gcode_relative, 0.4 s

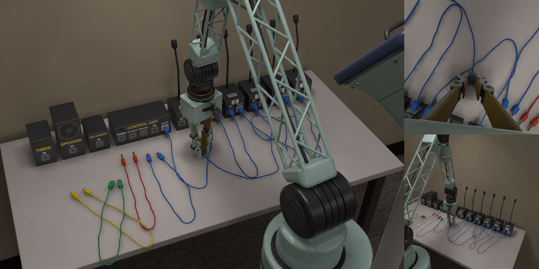R 103 -588 26, 0 1 -100, 96 29 0, 21. Base. Camera 625 729 1317, -28 -70 -65, -93 37 0

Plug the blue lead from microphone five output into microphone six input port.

G91 G1 X0.9 Y-0.1 Z-0.7 A-0.1 B-0.5 C0.0 S0.0
